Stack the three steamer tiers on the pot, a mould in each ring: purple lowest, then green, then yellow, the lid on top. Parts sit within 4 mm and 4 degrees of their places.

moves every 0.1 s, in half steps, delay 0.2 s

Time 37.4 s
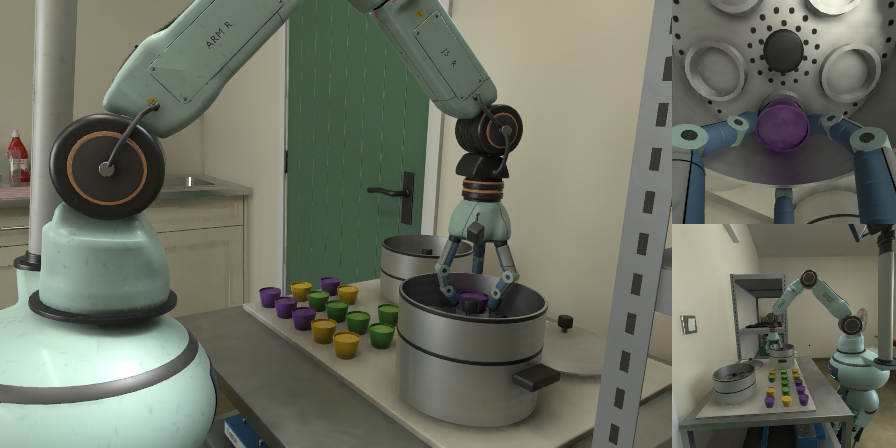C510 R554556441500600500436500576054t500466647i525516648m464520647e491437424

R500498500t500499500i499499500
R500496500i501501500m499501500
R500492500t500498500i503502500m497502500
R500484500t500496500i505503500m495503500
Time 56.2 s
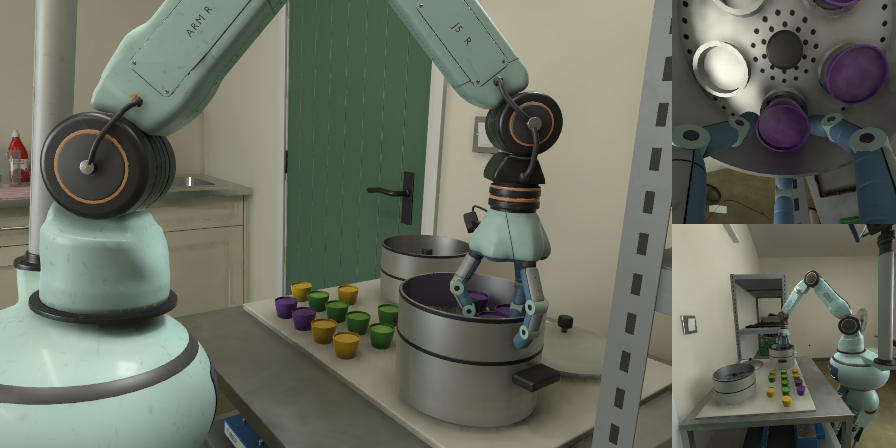C510 R553555406500600500597500476053t500467647i525517648m464521647e490433408

hold
hold
Rt500499500i499498500
R500498500t500499500i500499500
R500496500t500498500i502501500m498501500
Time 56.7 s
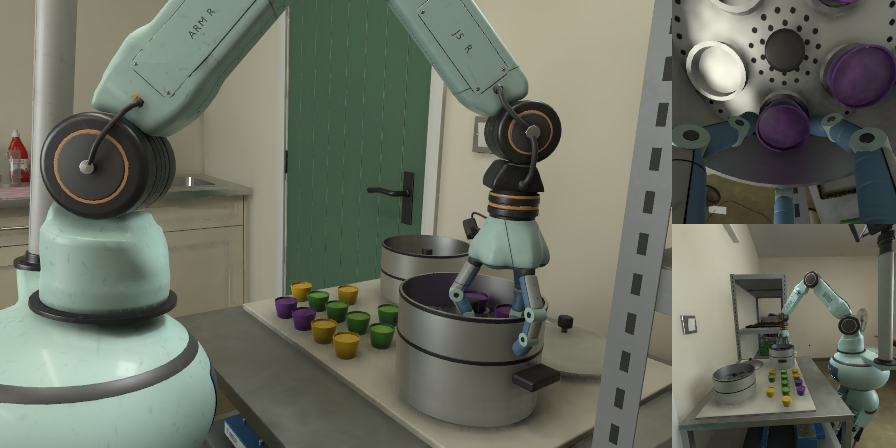C510 R553556406500600500597500476053t500467647i525517648m464521647e491434408

R500492500t500497500i504502500m496502500
R500484500t500492500i512506499m494504500
R500472500t500494500i510504499m498501500
R498452504m502499500
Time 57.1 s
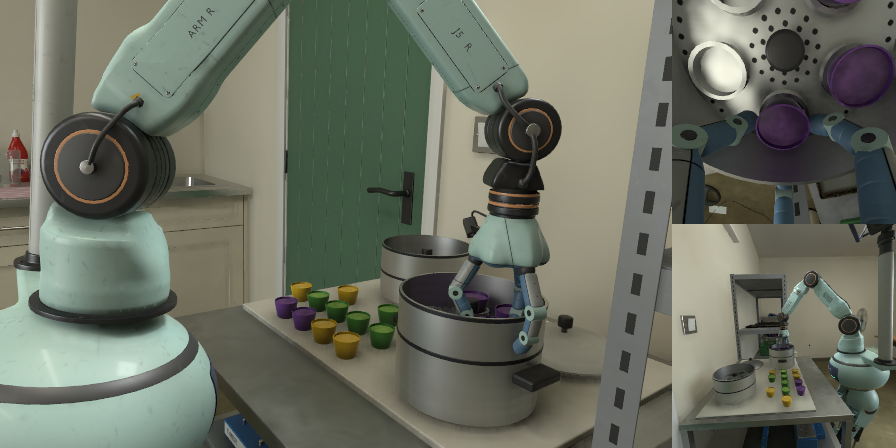C510 R553555406500600500597500476059t500464647i527518648m462522647e489433408

R492440510500502500500i502500499m504497500
R477440524498506501500
R461450539498510501500
R445472559500512500500
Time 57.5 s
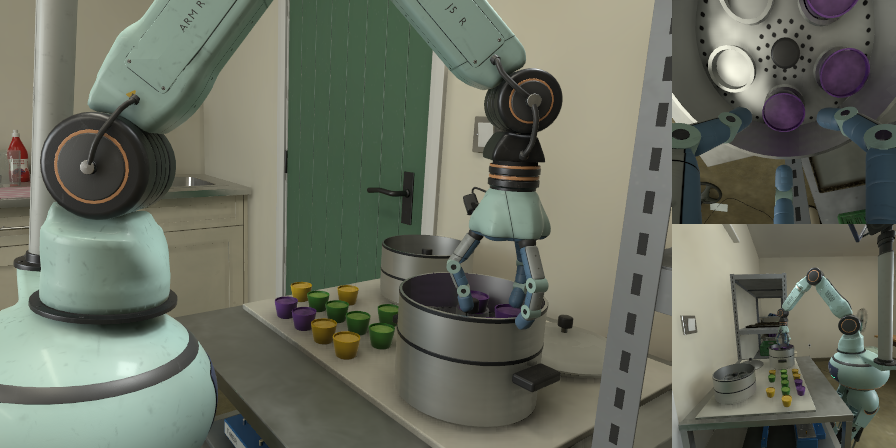C510 R552544407500600500597500475068t500459647i536521647m463521647e482428409

R432494572500514500500m501500500
R426504577501516502500
R423506580501518502500
R425512579500518500500
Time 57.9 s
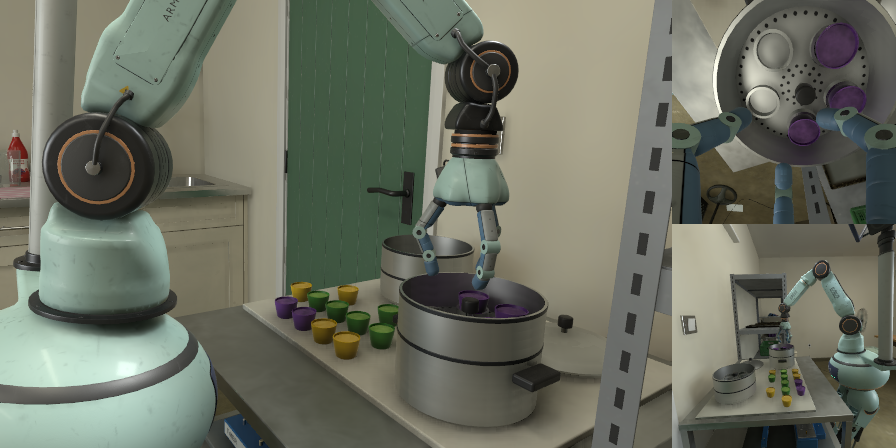C510 R539539421501600499594499465066t500459647i535521647m464520647e470422414

R424518578501516502500
R429528574503516501500
R432538572503516501500
R431550571501514502500
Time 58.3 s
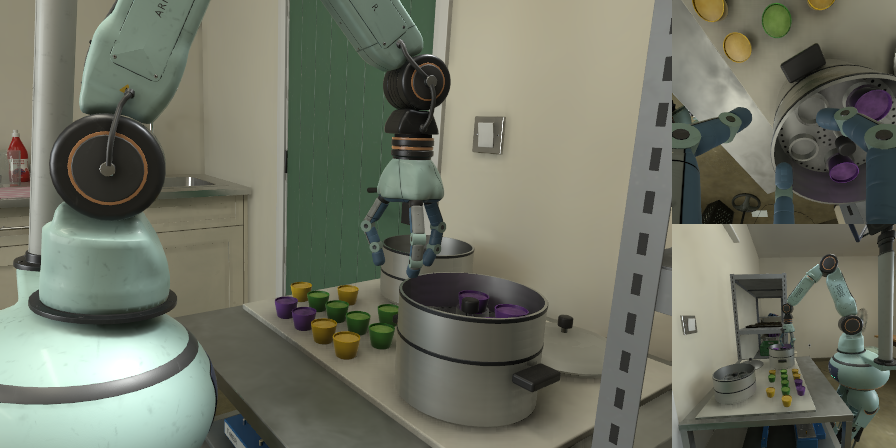C510 R522542438500600499588499453066t500459647i535521647m464521647e463420418

R435556568501514502500
R435560568501514502500
R435560568503514501500
R436560567502514499500
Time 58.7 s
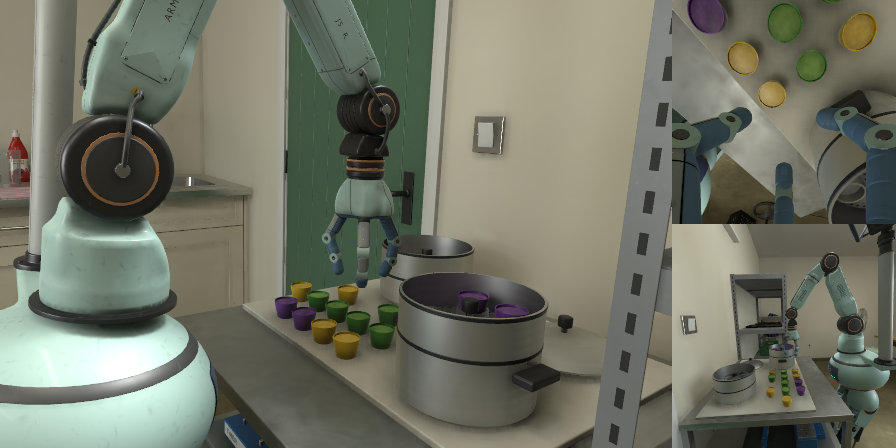C510 R507554453500600499582499443066t500459647i535521647m464521647e465422426

R436558567500514500500
R442552561503514501500
R451546553503512501500
R466532536503508501500
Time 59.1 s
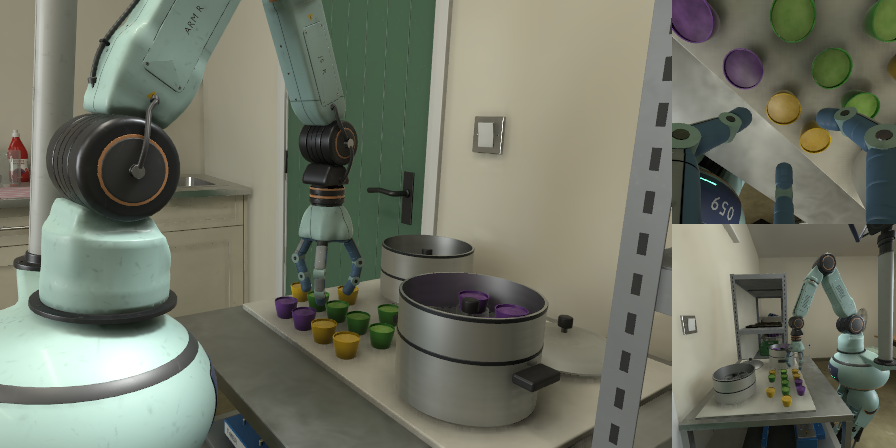C510 R493566468501600499576499435066t500459647i535521647m464521647e467428440

R479520523
R489510509501502502500
hold
R500500500
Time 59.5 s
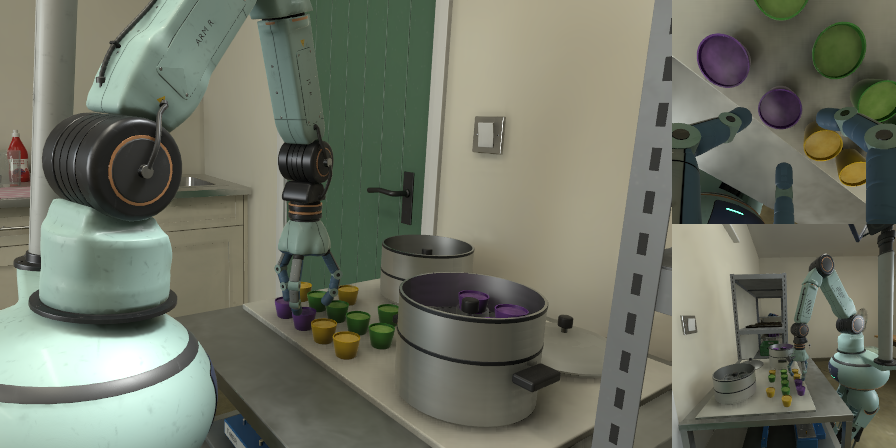C510 R486573475500600500572500431066t500459647i535521647m464521647e467431446

hold
R500502500
R500516500
R499532498
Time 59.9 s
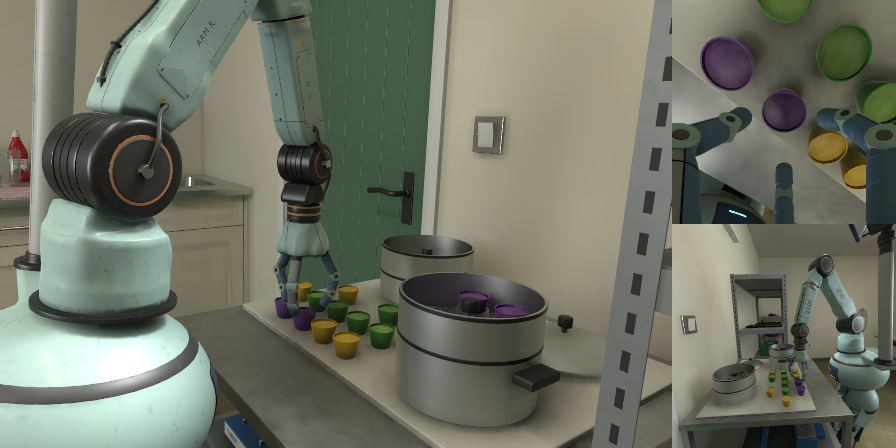C510 R486573475500600500572500431066t500459647i535521647m464521647e468431446

R499534498
R500526500
R500514500
hold
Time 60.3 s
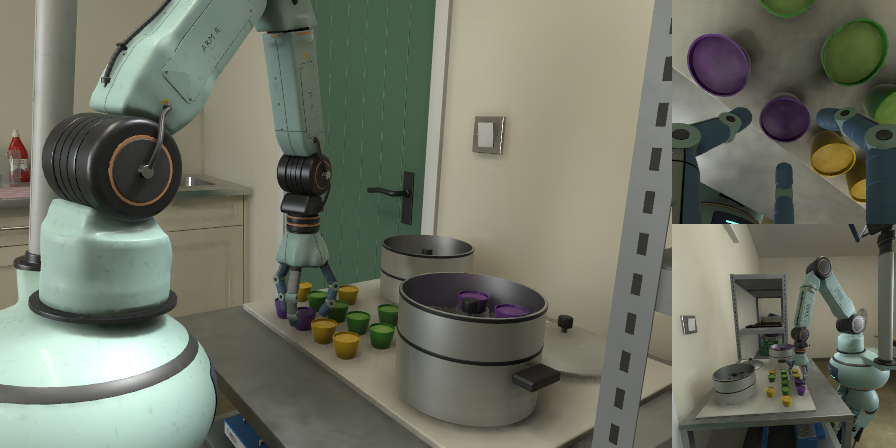C510 R486579475500600500572500431066t500459647i535521647m464521647e471435450

hold
hold
Rt500507500i498498501
hold
hold
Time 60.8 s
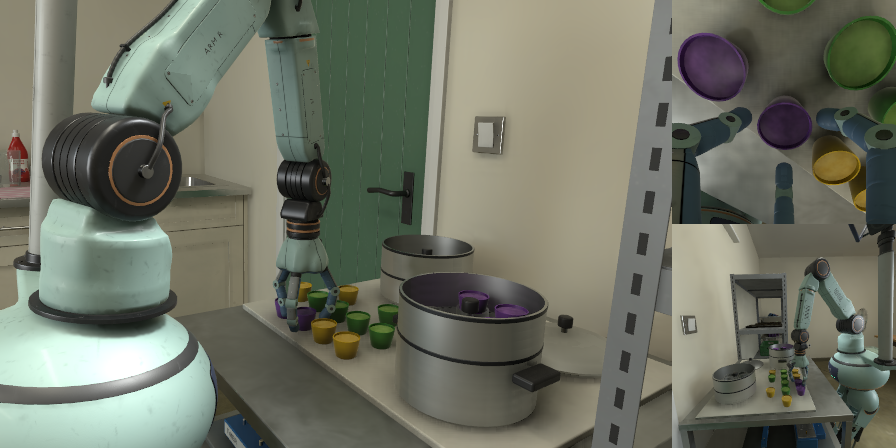C510 R486580475500600500572500431066t500459647i535521647m464521647e471436451

Ri497498501
Ri496498501
Ri496498500
Ri495497500
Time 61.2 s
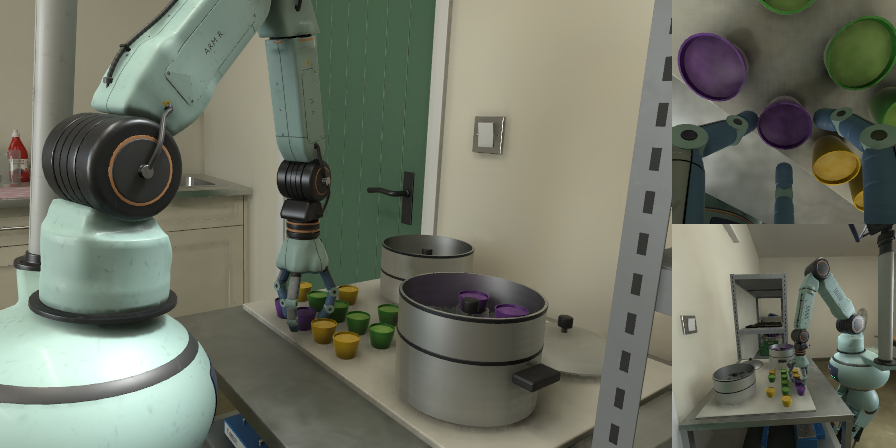C510 R486580475500600500572500431060t500466647i533519648m464521647e471436451

Ri495497500
Ri495497500
Ri495497499
Rt500501499i494496498
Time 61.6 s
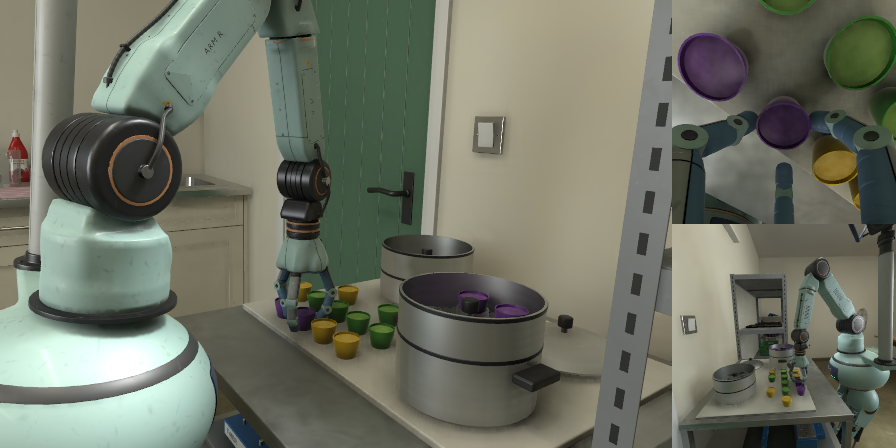C510 R486580475500600500572500431056t500466647i528516648m464521647e471436451

Rt500502498
R500498500t500503498
R502488499t500505498
R504474495500502500500t500506499
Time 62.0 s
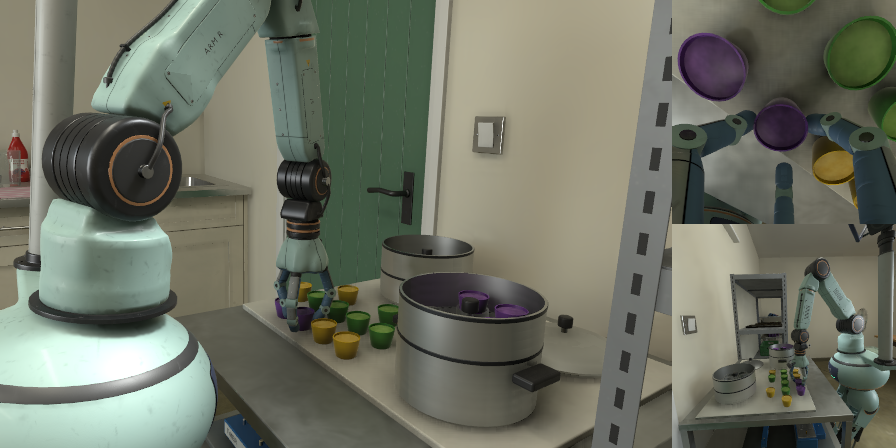C510 R486580475500600500572500431054t500465646i524515647m464521647e471435451

R512452485500506500500t500506500
R520436473500510500500
R531428456500514500500
R541426442500518500500
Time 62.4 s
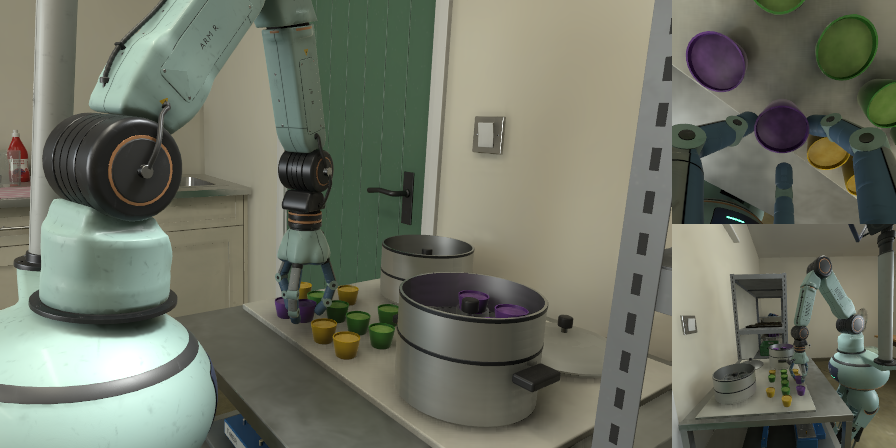C510 R488572473500600500570500429053t500467646i524516648m464521647e467429442

R551430431500524500500
R557438425497526499500
R558442424497526499500
R561442420497526499500
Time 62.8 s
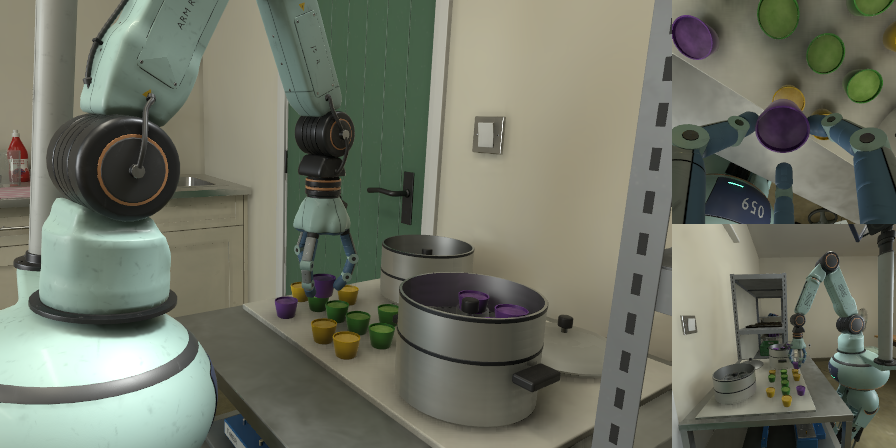C510 R497557460500600501558501419053t500467647i524517648m464521647e461421426

R561444420497526499500
R561444420497528499500
R562452419498528501500
R563464417498528501500
